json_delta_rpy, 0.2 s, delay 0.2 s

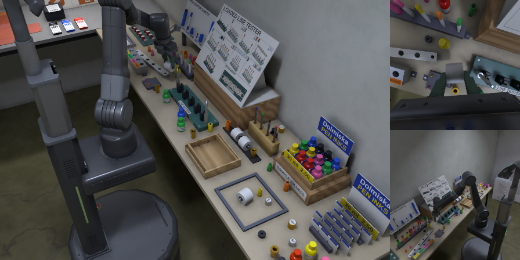R 431 321 139, 17 7 -98, 38 -93 0, 37. Base. Camera -170 -1174 1088, 33 68 -65, 89 -45 -1

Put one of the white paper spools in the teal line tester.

{"arm": {"position": {"x": 0.8, "y": -33.9, "z": 29.1}, "rotation": {"roll": 0.3, "pitch": -1.0, "yaw": -5.1}, "grip": 0.32}}
